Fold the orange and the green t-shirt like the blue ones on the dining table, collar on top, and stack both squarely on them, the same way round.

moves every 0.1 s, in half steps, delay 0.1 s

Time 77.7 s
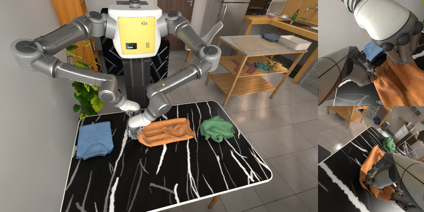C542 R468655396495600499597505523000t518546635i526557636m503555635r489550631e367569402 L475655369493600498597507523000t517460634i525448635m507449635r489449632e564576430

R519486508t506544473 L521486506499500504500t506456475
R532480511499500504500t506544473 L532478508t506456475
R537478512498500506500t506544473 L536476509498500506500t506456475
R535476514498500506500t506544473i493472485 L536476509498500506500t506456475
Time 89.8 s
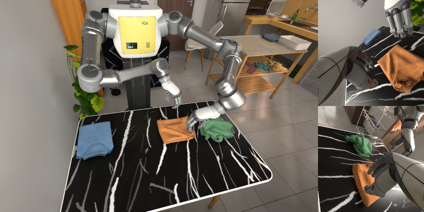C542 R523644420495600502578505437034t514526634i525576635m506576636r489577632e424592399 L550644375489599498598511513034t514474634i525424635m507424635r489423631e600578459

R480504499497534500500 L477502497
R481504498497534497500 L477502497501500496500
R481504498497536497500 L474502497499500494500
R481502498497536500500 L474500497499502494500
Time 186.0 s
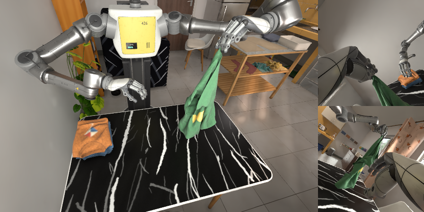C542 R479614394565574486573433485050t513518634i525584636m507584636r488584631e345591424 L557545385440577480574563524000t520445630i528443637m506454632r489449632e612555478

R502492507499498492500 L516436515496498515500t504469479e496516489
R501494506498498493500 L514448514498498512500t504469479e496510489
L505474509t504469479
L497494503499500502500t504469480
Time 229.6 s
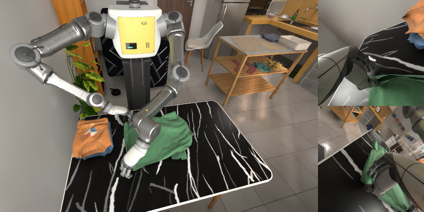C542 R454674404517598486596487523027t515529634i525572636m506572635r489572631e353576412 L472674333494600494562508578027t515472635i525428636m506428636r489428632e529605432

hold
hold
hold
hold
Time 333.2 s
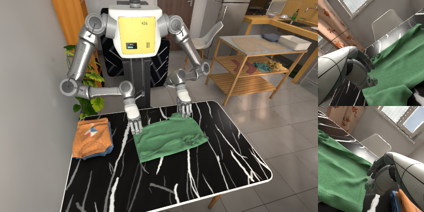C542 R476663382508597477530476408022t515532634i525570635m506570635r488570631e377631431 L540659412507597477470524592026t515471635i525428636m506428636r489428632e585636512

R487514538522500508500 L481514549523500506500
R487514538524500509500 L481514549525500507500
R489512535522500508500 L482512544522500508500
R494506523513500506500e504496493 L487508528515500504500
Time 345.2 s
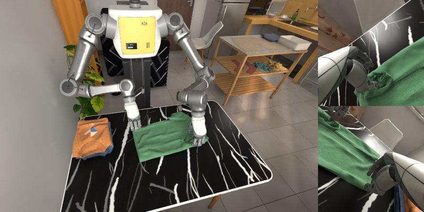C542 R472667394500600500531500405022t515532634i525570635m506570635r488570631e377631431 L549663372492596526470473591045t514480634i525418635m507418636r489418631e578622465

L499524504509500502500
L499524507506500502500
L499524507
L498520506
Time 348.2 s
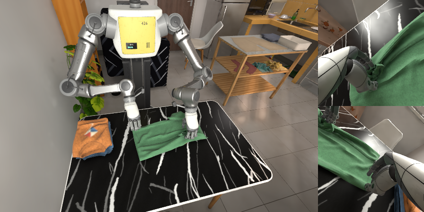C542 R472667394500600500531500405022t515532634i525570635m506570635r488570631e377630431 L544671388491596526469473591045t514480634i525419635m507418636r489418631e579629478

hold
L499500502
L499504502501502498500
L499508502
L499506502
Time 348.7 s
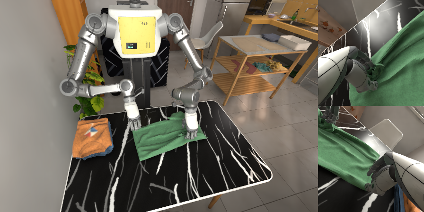C542 R472667394500600500531500405022t515532634i525570635m506570635r488570631e377630431 L544672388492596526470472591045t514480634i525419635m507418636r489418631e579629478

L497506503
L497506503
L500504503m500501499
hold
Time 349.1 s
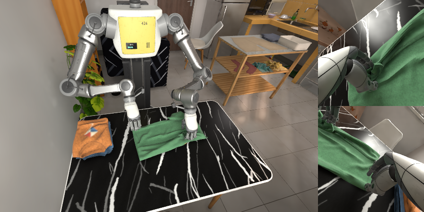C542 R472667394500600500531500405022t515532634i525570635m506570635r488570631e377630431 L544673388492596526470473591045t514480634i525419635m507418636r489418631e579630478

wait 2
L499500502
L500500500
L502500494i499499500
L505500488m500500501
L504500485
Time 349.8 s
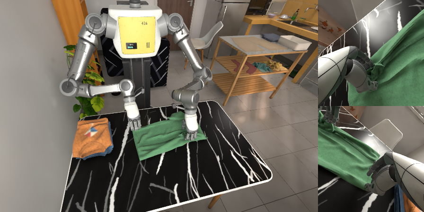C542 R472667394500600500531500405022t515532634i525570635m506570635r488570631e377630431 L544674387492596526470472591044t514480634i524420635m507419635r489418631e579630477

L504500485
L503500487m499499500
L503500487i501498500
L506500487m500498500
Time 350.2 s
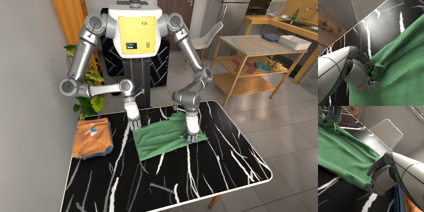C542 R472667394500600500531500405022t515532634i525570635m506570635r488570631e377630431 L545674384492596526470472591043t514480634i524420635m506420635r489418631e578629475

L506500487i501497500
L504500485
L504500485i500497501
L506500487
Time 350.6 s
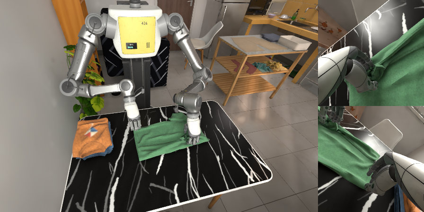C542 R472667394500600500531500405022t515532634i525570635m506570635r488570631e377630431 L546674381492596526470472591044t514480634i525420635m506419635r489418631e577628473

L505500488
Li501496501m500498501
hold
hold
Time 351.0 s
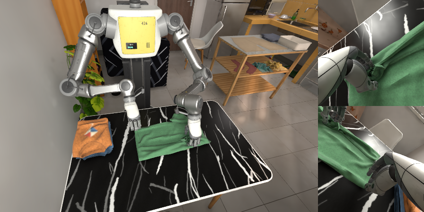C542 R472667394500600500531500405022t515532634i525570635m506570635r488570631e377630431 L547674378492596526470472591044t514480634i525420636m506418636r489418631e577627471

Li500496500
L500500503
L502492501
L503482503497500500500
L503474503
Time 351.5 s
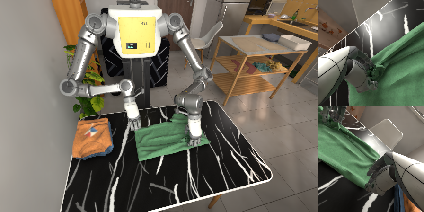C542 R472667394500600500531500405022t515532634i525570635m506570635r488570631e377630431 L547673378492596526470473591046t514480634i525417636m506418636r489418631e577627471

L500472503496498499500i500501500m500501499e510490498
L499478502496492499500i500503500
L497484500496486499500
R499500502 L496490499498480499500
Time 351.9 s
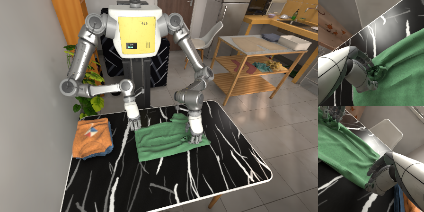C542 R472667394500600500531500405022t515532634i525570635m506570635r488570631e377630431 L547668378491597522466476591045t514480634i525418636m506418635r489418631e579626471

L494494498498474499500
L493496499497472497500
L494498501497472497500
L493496499497472497500
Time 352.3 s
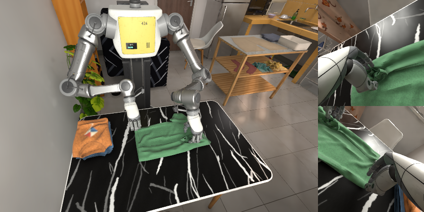C542 R472668394500600500531500405022t515532634i525570635m506570635r488570631e377630431 L546667377488598519449478583045t514480634i525419636m506419635r489418631e575628470

L494496498498470496500
L494496498498470496500
L493496499497472497500
L493500499497476497500
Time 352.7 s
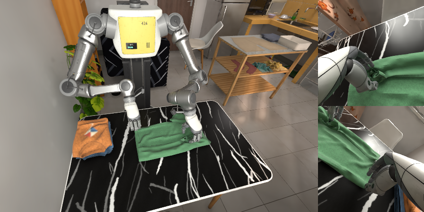C542 R472668394500600500531500405022t515532634i525570635m506570635r488570631e377630431 L545667377486598514431480570045t514480634i525419636m506419635r489418631e569630468

L494504501497480497500
L496512502498488499500
L497520503
L497522503
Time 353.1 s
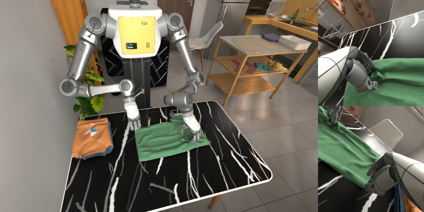C542 R472668394500600500531500405022t515532634i525570635m506570635r488570631e377630431 L544668376486598511423482561045t514480634i525419636m506419635r489418631e565632467

L497522503
L497514503
hold
hold
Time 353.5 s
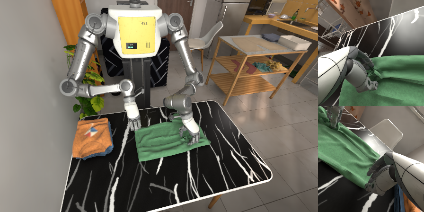C542 R472668394500600500531500405022t515532634i525570635m506570635r488570631e377630431 L543673377486598511423482561045t514480634i525419636m506419635r489418631e564634468

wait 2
L500496503t500498500i500504499m500503500r500503500e505494494
L499494502t501496500i500506499m500505500r500504500
Li500505500r500504500
Lt501496500i500504500m500505500r500504500
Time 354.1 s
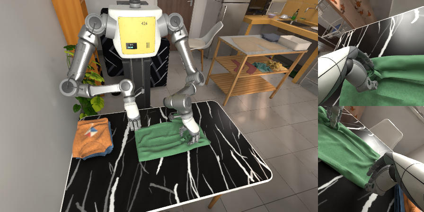C542 R472668394500600500531500405022t515532634i525570635m506570635r488570631e377630431 L543672377486598511423482561040t514478634i525422635m506421635r489421631e565633468

Li500504500m500504500r500504500
Lt500497500i500504500m500504500r500504500
Lt501497500i500504500m500504500r500504500
Lt501497500i500504500m500504500r500504500
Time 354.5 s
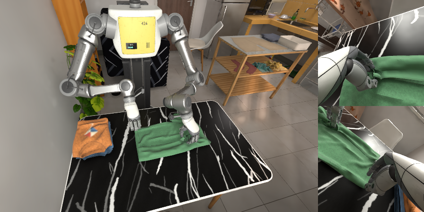C542 R472668394500600500531500405022t515532634i525570635m506570635r488570631e377630431 L543672377486598511423482561030t515474634i525428635m506427635r489426631e565633468

Lt501497500i500504500m500505500r500504500
Lt501497500i500504500m500505500r500504500
Lt501497500i500504500m500505500r500504500
Lt501496500i500504500m500505500r500504500
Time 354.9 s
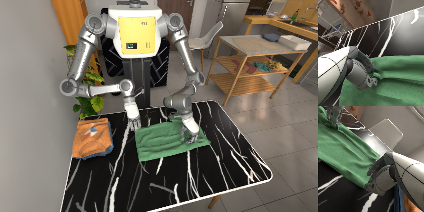C542 R472668394500600500531500405022t515532634i525570635m506570635r488570631e377630431 L543672377486598511423482561021t515470634i525433635m506433635r489431631e565633468

Li500504500m500505500r500504500
Lt501497500i500504500m500505500r500504500
Lt501497500i500505500m500505500r500504500
Lt501496500i500505500m500505500r500504500
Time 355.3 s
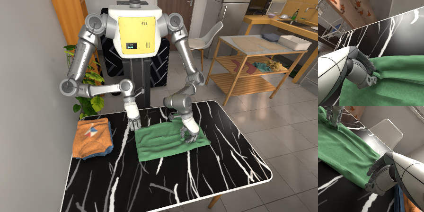C542 R472668394500600500531500405022t515532634i525570635m506570635r488570631e377630431 L543672377486598511423482561011t516466634i525438635m506439635r489436631e565633468

Li500505500m500505500r500504500
Lt501496501i500505500m500505500r500504500
Li500505500m500505500r500504500
Lt501495500i500505499r500505500
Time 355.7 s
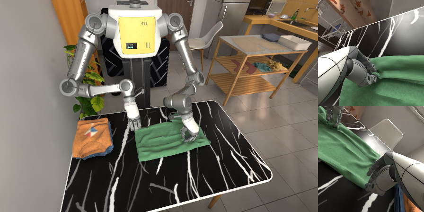C542 R472668394500600500531500405022t515532634i525570635m506570635r488570631e377630431 L543672377486598511423482561001t516462634i525444636m506445636r489441631e565633468

Lt501493500r500505500
Lt501492499r500504500
Lt501488496i498506498m500504498
Lt504470487i495515493m499510495
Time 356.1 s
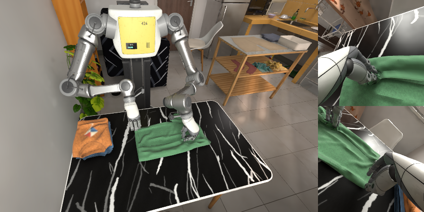C542 R472668394500600500531500405022t515532634i525570635m506570635r488570631e377630431 L543672377486598511423482561000t517460636i526447635m506447637r489448631e565633468

Lt506456476i492524487m499514491
Lt507453472i492527485m499515491
Lt507454473i492527485
Lt507455473
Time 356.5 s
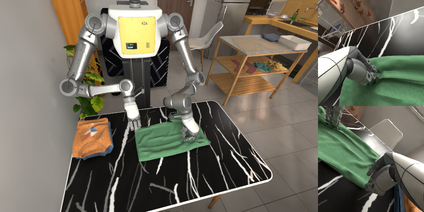C542 R472668394500600500531500405022t515532634i525570635m506570635r488570631e377630431 L543672377486598511423482561000t517457634i526446636m505452634r489448631e565633468

Lt506456474
Lt506456474m499510494
Lt506457474
Lt506457474
Lt506457474
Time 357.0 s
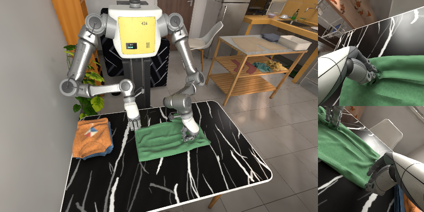C542 R472668394500600500531500405022t515532634i525570635m506570635r488570631e377630431 L543672377486598511423482561000t518456634i526446636m507452634r489448631e565633468

Lt506457474
Lt506457474
Lt506457474
Lt506457474
L502490501500504497500t506457474
L503478497498508496500t506457474
L502470494497512497500t506457474
L501468496497512497500t506457474
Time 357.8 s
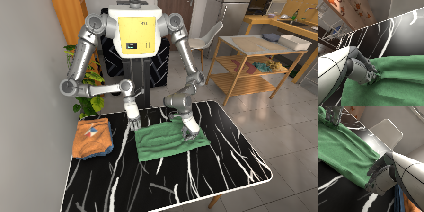C542 R472668394500600500531500405022t515532634i525570635m506570635r488570631e377630431 L544670376488599511425484564000t518456634i526446636m507451634r489448631e566632468

L504470493498514496500t506457474
L503474487498516499500t506457474m498511493
L503476484500516500500t506457474
L504476483500516500500t506457474
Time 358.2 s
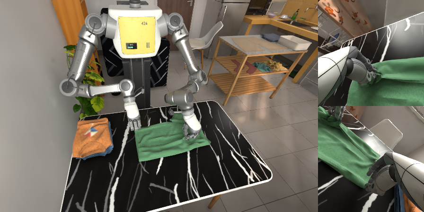C542 R472668394500600500531500405022t515532634i525570635m506570635r488570631e377630431 L544664374491599510432486572000t518456634i526446636m507451634r489448631e568629466

L505476481500516500500t506457474
L505476481500518500500t506458474
L504476480497518500500t506458474
L504478483499516502500t506457474
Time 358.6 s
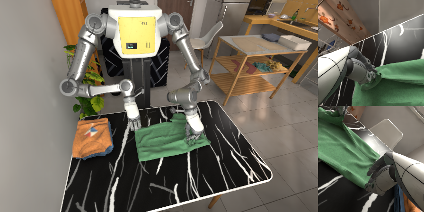C542 R472668394500600500531500405022t515532634i525570635m506570635r488570631e377630431 L545659369492599512441486580000t518455634i526446636m506451634r489448631e571625463

L505482488500512500500t506458474
Lt506458474
Lt506458474
Lt506458474
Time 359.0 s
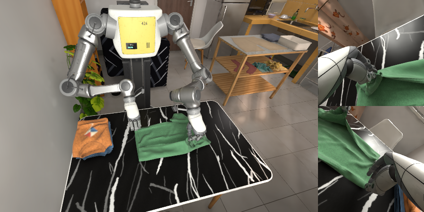C542 R472668394500600500531500405022t515532634i525570635m506570635r488570631e377630431 L546656366493599512448486585000t518455634i526446636m506451634r489448631e572623461

Lt506458475
Lt506458475
Lt506458474
Lt506458474
L499498502t506458474
L502494488500506500500t506458475
L504490473502516501500t506458475
L505486465502520501500t506458474
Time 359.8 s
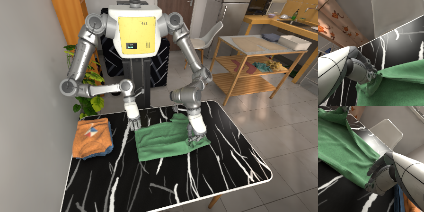C542 R472668394500600500531500405022t515532634i525570635m506570635r488570631e377630431 L546656365493599513451486586000t518455634i526446636m506451634r489448631e572622461

L506486464502520501500t506458474e504468473
L505486465500520503500t506458475e504466473
L507486467500520503500t506458475e499472473
L507490467502520501500t506458475e494474472
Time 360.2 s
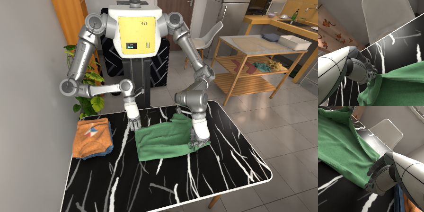C542 R472668394500600500531500405022t515532634i525570635m506570635r488570631e377630431 L548654357494599516465483592000t518455634i526446636m506451634r489448631e573616455

L505498465502518501500t506458475
L505506465502518501500t506458475
L505512468500518500500t506458475
L505514468500516500500t506458475
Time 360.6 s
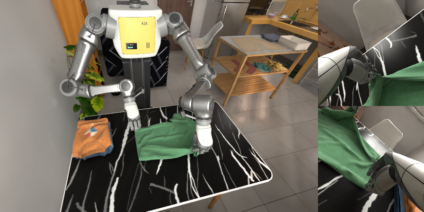C542 R472668394500600500531500405022t515532634i525570635m506570635r488570631e377631431 L549654349496598519479481596000t518455634i526445636m506451634r489448631e571610449

L505514468502516501500t506458475
L505514468502516501500t506458475
L505514468500516500500t506458475
L504508480t506458475
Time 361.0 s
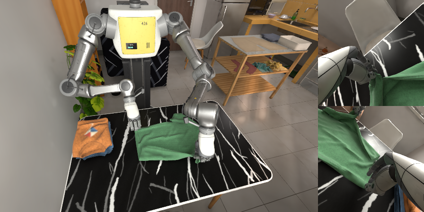C542 R472668394500600500531500405022t515532634i525570635m506570635r488570631e377631431 L550658341498598521491479597000t518455634i526445636m506451634r489448631e567606444

L501500496498504499500t506458475
L500498503t506458475
Lt506458475
Lt506458475
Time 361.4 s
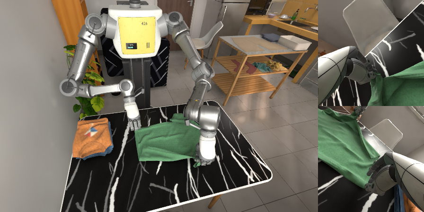C542 R472668394500600500531500405022t515532634i525570635m506570635r488570631e377631431 L551659339499598521494479598000t518455634i526445636m506451634r489448631e565604441

Lt506458475
Lt506458475
Lt506458475
Lt506458475
Lt506458475
Lt506458475
Lt506458475
Lt506458475
Lt506458475
L503502500497502500500t506458475
L505510494494504501500t506458475
L509518489492506501500t506458475
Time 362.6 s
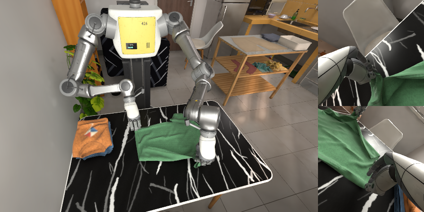C542 R472668394500600500531500405022t515532634i525570635m506570635r488570631e377631431 L551659339499598520495480598000t518455634i526445636m506451634r489448631e565605442

L511520486489508501500t506458475
L513518487487508500500t506458475
L512518489487508500500t506458475
L510520490487508500500t506458475
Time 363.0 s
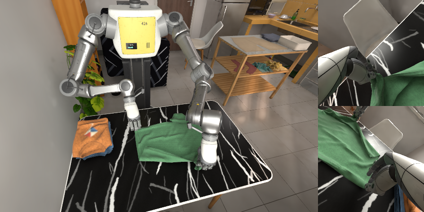C542 R472668394500600500531500405022t515532634i525570635m506570635r488570631e377631431 L554664335499599513500487599000t518455634i526445636m506451634r489448631e564606442

L509522492487506500500t506458475
L509524495487506500500t506458475
L509524495489508501500t506458475
L507518495492506501500t506458475
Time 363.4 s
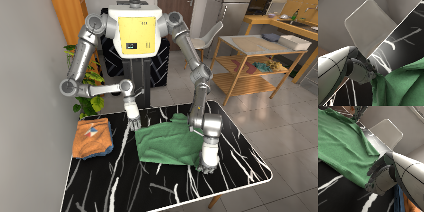C542 R472668394500600500531500405022t515532634i525570635m506570635r488570631e377631431 L556669333500600504505496600000t518455634i526445636m506451634r489448631e564609444

L501508498t506458475
Lt506458475
L500498503498500499500t506458475
Lt506458475
